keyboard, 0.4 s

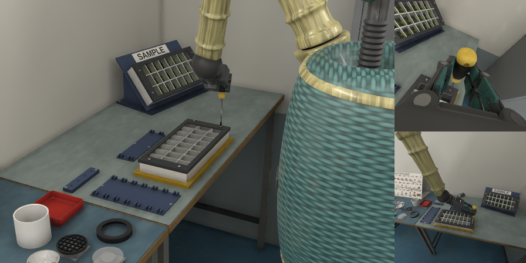R 89 575 1625, 23 53 82, 96 -1 -26, 32. Base. Camera 790, 1 42 91, 100 -2 0

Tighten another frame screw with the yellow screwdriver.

> a3 f2 w2 e15 x31
